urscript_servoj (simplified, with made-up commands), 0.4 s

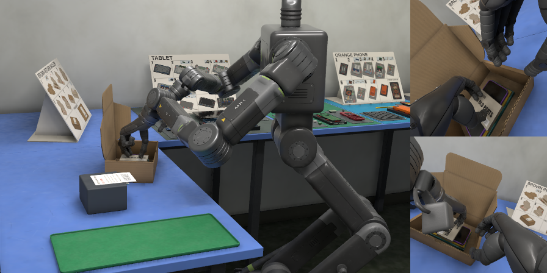R joints 39 45 -55 127 23 -69 73, 438 -99 124, 13 34 -93, 99 1 14, 34, tips 15 22 124, 21 71 126, 4 71 125, -12 72 122, -28 74 109. L joints 46 18 -59 98 25 -75 38, 489 -1 59, -1 0 -100, -91 41 1, 29, tips 15 -25 124, 23 -70 125, 6 -69 124, -10 -41 61, -21 -40 56. Torso joints 284. Base. Camera 290 1723 623, -2 -96 -28, -100 1 4
right: servoj([0.6762, 0.7876, -0.9540, 2.2191, 0.3942, -1.2001, 1.2788])
right: rq_move(165)
right: set_thumb([0.015, 0.022, 0.124])
right: set_index([0.021, 0.071, 0.126])
right: set_middle([0.004, 0.071, 0.125])
right: set_ring([-0.012, 0.072, 0.122])
right: set_little([-0.028, 0.074, 0.109])
left: servoj([0.8085, 0.3209, -1.0334, 1.7154, 0.4446, -1.3128, 0.6554])
left: rq_move(178)
left: set_thumb([0.015, -0.025, 0.124])
left: set_index([0.023, -0.070, 0.125])
left: set_middle([0.006, -0.069, 0.124])
left: set_ring([-0.010, -0.041, 0.061])
left: set_little([-0.021, -0.040, 0.056])
set_torso([0.284])
set_base([0.000, 0.000, 0.0000])

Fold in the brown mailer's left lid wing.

right: servoj([0.6770, 0.7869, -0.9539, 2.2187, 0.3955, -1.2011, 1.2787])
right: rq_move(164)
right: set_thumb([0.015, 0.022, 0.125])
right: set_ring([-0.012, 0.073, 0.122])
left: servoj([0.8224, 0.4225, -0.9189, 1.9144, 0.5863, -1.4332, 0.6621])
left: rq_move(90)
left: set_thumb([0.015, -0.008, 0.125])
left: set_index([0.023, -0.085, 0.126])
left: set_middle([0.006, -0.086, 0.126])
left: set_ring([-0.010, -0.041, 0.065])
left: set_little([-0.021, -0.040, 0.058])
